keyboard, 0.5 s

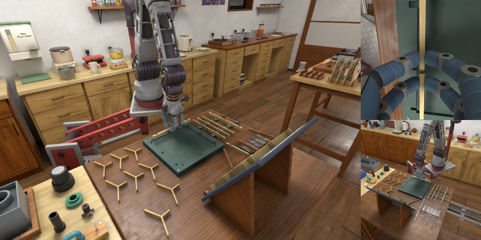R -48 476 759, -6 99 11, 66 12 -74, 0, tips 18 -6 146, 18 10 146, -18 9 146, -18 -7 146. Base. Camera 1335, -1 50 86, 100 2 0

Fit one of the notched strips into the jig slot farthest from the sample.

> a8 f8 s3 e2 j1 x1 thumb 0 1 -1 middle 0 1 1
